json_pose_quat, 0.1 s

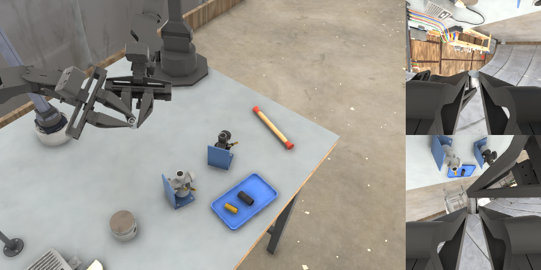R 342 53 252, 74 50 -44, -35 86 38, 15. L 334 68 228, 65 -75 -12, 75 66 -8, 15. Camera 777 -199 748, -44 49 -75, 75 66 -1
{"right": {"position": [0.342, 0.053, 0.252], "rotation": [0.459, -0.067, 0.847, 0.261], "gripper": 0.015}, "left": {"position": [0.334, 0.068, 0.228], "rotation": [0.592, 0.283, 0.692, -0.301], "gripper": 0.015}}

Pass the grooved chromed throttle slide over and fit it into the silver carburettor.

{"right": {"gripper": 0.005}, "left": {"rotation": [0.591, 0.283, 0.693, -0.302], "gripper": 0.030}}
